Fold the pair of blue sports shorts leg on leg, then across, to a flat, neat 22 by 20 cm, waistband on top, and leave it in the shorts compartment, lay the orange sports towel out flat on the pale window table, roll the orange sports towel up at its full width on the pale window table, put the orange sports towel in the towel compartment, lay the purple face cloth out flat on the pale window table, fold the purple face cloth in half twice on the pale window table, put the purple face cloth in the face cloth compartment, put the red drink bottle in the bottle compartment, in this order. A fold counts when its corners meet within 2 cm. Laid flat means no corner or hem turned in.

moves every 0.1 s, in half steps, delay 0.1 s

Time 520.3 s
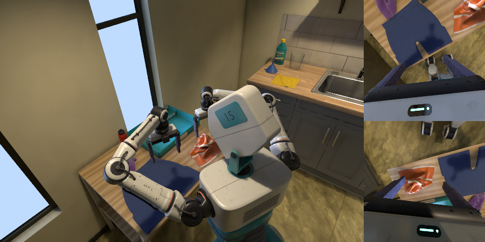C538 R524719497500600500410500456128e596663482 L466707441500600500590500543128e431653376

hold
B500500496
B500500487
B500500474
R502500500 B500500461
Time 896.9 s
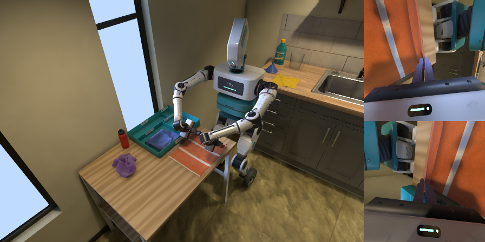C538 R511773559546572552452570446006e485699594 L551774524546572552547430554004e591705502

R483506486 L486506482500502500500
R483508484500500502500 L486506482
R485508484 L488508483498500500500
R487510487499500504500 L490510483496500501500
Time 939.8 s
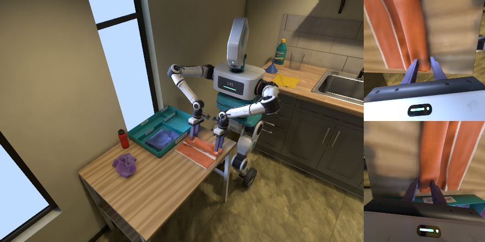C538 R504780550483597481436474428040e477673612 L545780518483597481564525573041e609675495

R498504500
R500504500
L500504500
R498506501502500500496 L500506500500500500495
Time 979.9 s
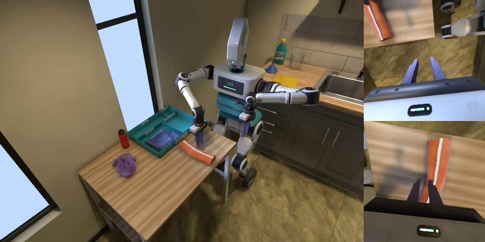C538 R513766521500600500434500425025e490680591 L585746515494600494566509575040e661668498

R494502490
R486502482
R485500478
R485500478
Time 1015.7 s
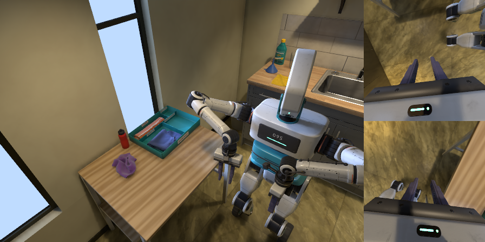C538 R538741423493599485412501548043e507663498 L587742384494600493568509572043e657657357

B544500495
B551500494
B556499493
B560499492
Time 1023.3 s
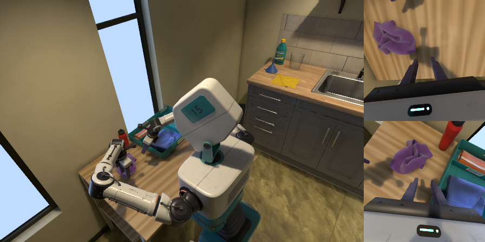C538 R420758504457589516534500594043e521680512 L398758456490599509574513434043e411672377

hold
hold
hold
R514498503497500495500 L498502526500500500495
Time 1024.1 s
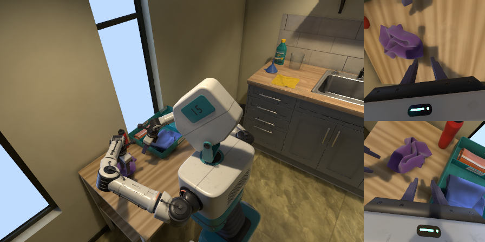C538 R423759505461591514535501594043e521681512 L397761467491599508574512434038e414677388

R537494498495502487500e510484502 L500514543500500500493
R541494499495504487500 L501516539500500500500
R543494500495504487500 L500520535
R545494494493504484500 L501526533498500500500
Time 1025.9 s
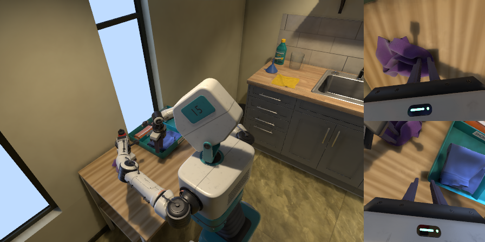C538 R447756502490599504540501592040e526676514 L397779483495600505575507434020e426695411

L500506500
L500506502
hold
L500504500
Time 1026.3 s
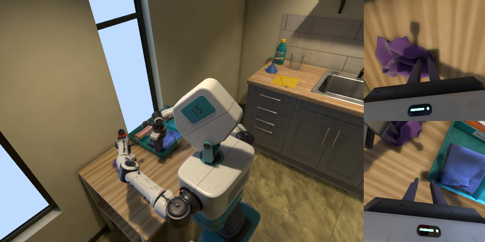C538 R446756502490599504540501592040e526676514 L397780483495600505575507434020e426696411

hold
L500504500
L500504500
L504506499
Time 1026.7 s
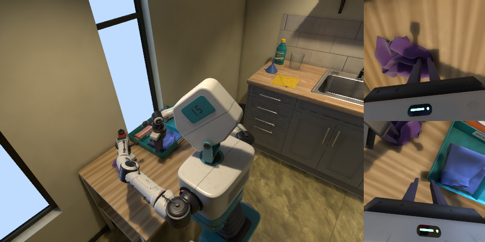C538 R446755502490599504540501592040e526676514 L397781483495600505575507434020e426697411

L507506496
L510504490
L518506486
L525506481
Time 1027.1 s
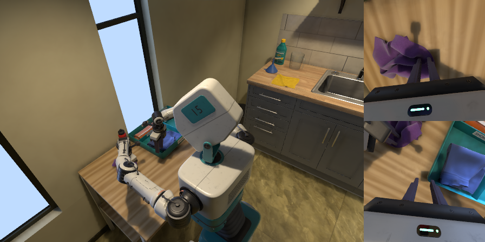C538 R447755502490599504540501592040e526676514 L399781482494600505575508434020e425696409

L530506476
L535506471
L540506468
L545508465
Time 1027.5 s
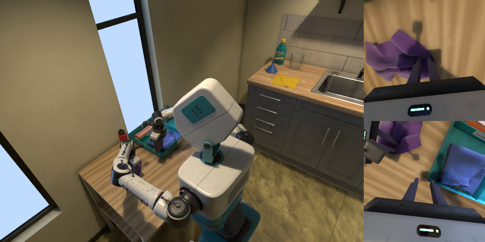C538 R447755502490599504540501592040e526676514 L405782477494600506575508434020e420692403

L548508462
L551508458
L553508459
L555508457
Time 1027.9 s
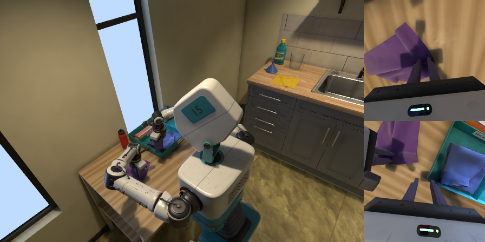C538 R447755502490599504540501592040e526676514 L415782469493600506575509434020e416687396

L555510455
L555510455
L555510457
L551510458
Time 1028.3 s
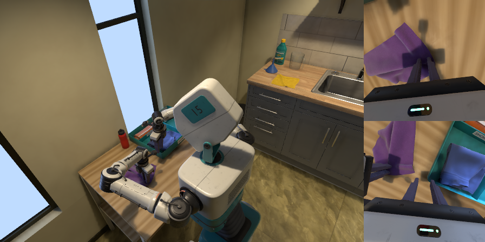C538 R447755502490599504540501592040e526676514 L427782461493600506575509434020e414684391

L549510458
L546510459
L543510463
L540510468
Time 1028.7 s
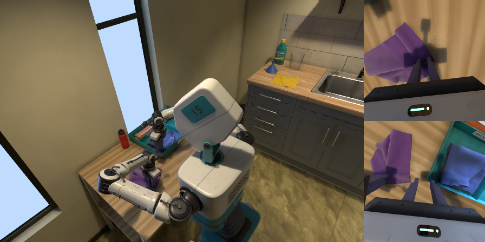C538 R447755502490599504540501592040e526676514 L437782453493600506575509434020e413682388

L535510471
L529508474
L521508478
L516508485
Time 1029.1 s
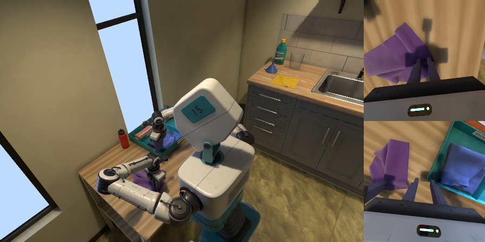C538 R447755502490599504540501592040e526676514 L443782448494600506575509434020e413681387

L511508488
hold
L503508495
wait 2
L503484497497500497503
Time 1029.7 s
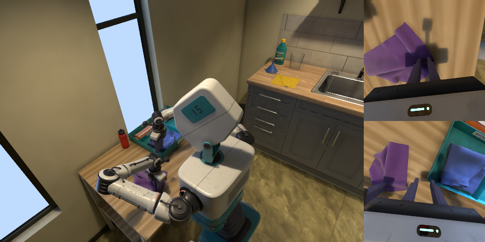C538 R447755502490599504540501592040e526676514 L445782447494600506575508434020e413681387

L503460497495500497505
L500452500497500497500
L498456500497500495509
L490462498e499478485
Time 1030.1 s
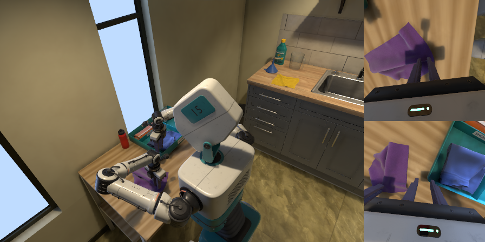C538 R447755502490599504540501592040e526676514 L445775447496600503575506434026e413678385

L481468495498500500505
L467472492498500500500
L457474492499500498504
L449478490
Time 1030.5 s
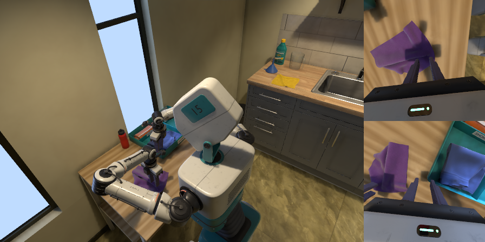C538 R447755502490599504540501592040e526676514 L441767445497600502575503434034e412674381

L447482490
L448484494
L450486495
L452490495
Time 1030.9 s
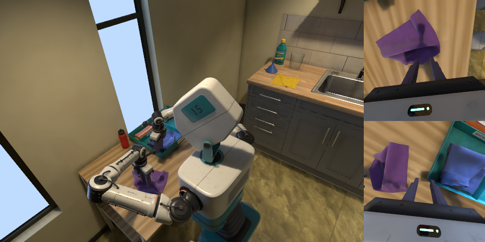C538 R446755502490599504540501592040e526676514 L429763443498600502575502434038e410674373

L451492497500500500503
L451492497e500498492
L455494498
L471496500
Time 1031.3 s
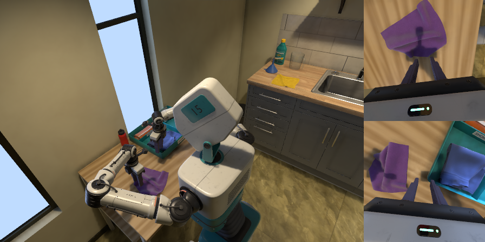C538 R446756502490599504540501592040e526676514 L419761443499600501575502433041e409674370

hold
hold
hold
hold
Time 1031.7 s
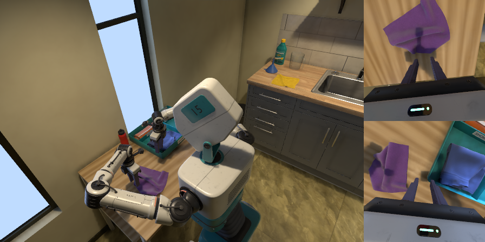C538 R446755502490599504540501592040e526676514 L415760442499600502575502434041e409675369

hold
R513504487499498498500 L494502515500512500500
R527510473499496496500 L487502530498526500500
R531510470499496494500 L488502534498530500500
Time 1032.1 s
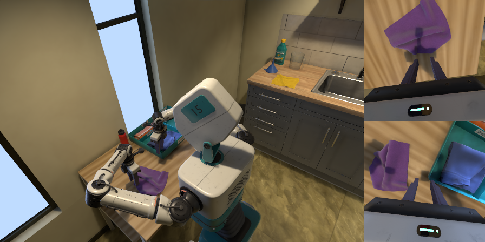C538 R448756499491600503539501592040e526676514 L414761445499600501570502429041e409675370

R530510470497496493500 L490502535500530500500
R525510471497494495500 L488502534500530500500
R521512472497494495500 L490502535500528502497
R519512472497496493500 L492504535500528502500
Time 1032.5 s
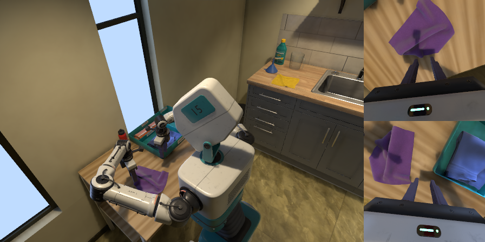C538 R454758493495600502535500594040e528676515 L411761452499600501552501414041e410678378

R519512472499496494500 L492504535500530500500e510504535
R516512477499494496500 L491504537500530500500
R513512478497494495500 L491502537500528500500
R509512479497494497500 L491506537500528502500
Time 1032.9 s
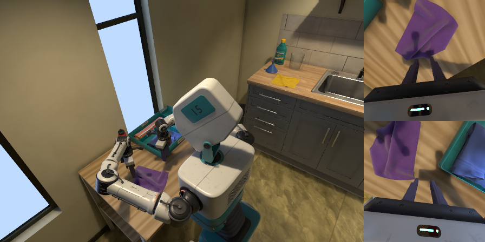C538 R458761487499600501532500595040e527676514 L410762460500600500531500405038e412679386

R507512479 L493506537499528504500
R503512478500496502500 L495508540499526504500
R499512479498494501500 L496510542499526504500
R495512478498494501500 L498512543499526504500
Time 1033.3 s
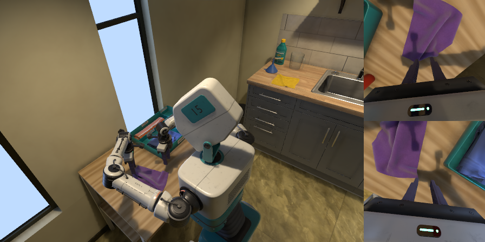C538 R459764483499600499528501596040e526678514 L408763469498600499510499401038e416683395

R493512478497494503500 L500512545499526504500
R493514478499494504500 L502516544499526504500
R490516479499496504500e489502493 L503518542499526506500
R490516481497496503500 L503520540499526506500
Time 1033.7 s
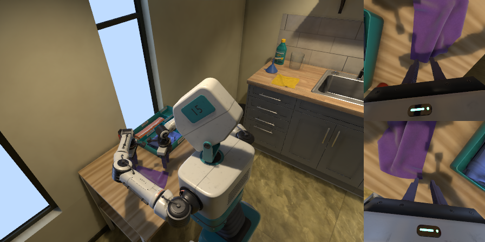C538 R458767478497600498524503597040e524679513 L409766479495600498490497401038e422687405

R490516483497494503500 L504520538499526504500
R489522487 L503522531499524504500
R490526490500498502500 L504526528499520504500
R492532492500498502500 L505532524500516502500
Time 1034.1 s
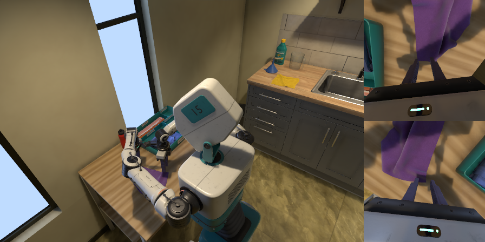C538 R455771474495600496521505598040e522681512 L409771486492600498471495404038e430692414

R493538494 L504538517500512502500
R495542497 L502542509
R498538500 L500540502500502500500
R500524500 L498524501
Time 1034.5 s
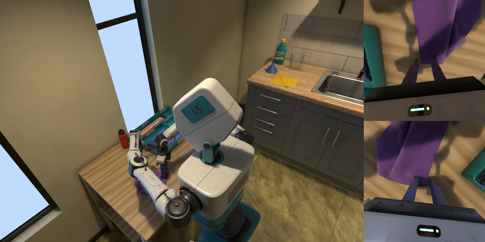C538 R454780473495600496520505598040e519686511 L410780489491600497464494407038e435699419

hold
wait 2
R500500500 L500502500
R500502500 L500504500
R500504500
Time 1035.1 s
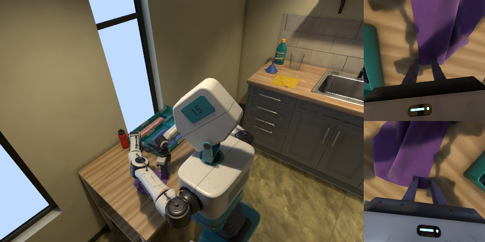C538 R454782473494600496520505598040e519687511 L410781489491600497464494407038e436701420

L500506500
R500502500
R500504500
hold
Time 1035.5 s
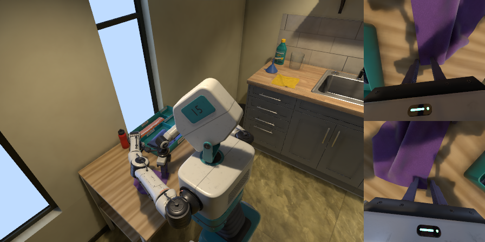C538 R454782473494600496520505598040e519688511 L410782489491600497464494407038e437701420

L500506500
R500504500500500500493 L500506500502500500495
hold
hold
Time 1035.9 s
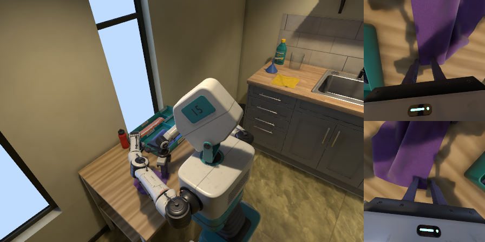C538 R454783473494600496520505598040e518688511 L410782489491600498464495407038e436701420

hold
L501508502
hold
R500504500500500500495 L500506500500500498495
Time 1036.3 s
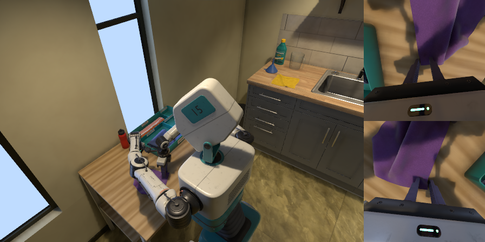C538 R454782473494600496520505598033e519688511 L410782489491600498464495407034e436701419

R499504498 L500508498
R499504496500500498495 L499508498500500500495
R499504494 L499508496
R499506494500500500495 L499508496500500498494
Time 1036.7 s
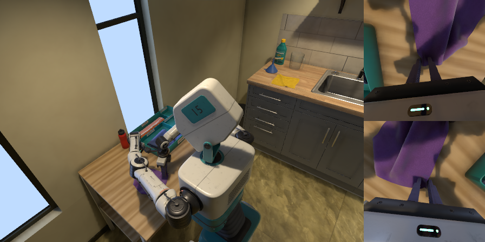C538 R454782472494600496520505598023e518688511 L410782489491600497464494407024e436701419

R497506493 L497508493500500498500
R499504494500500500495 L497508495502500500495
R499506494 L497508493500500500500
R499506496500500500493 L497510493500500498493
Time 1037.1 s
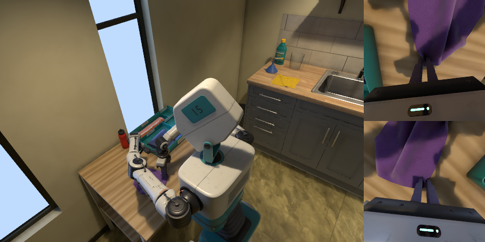C538 R454782471494600496520505598013e518688510 L409782488491600498464495407013e434700418

R499506494500500500494 L497510493500500498494
R499506494 L496508493
R497506493 L496508491
R499506494
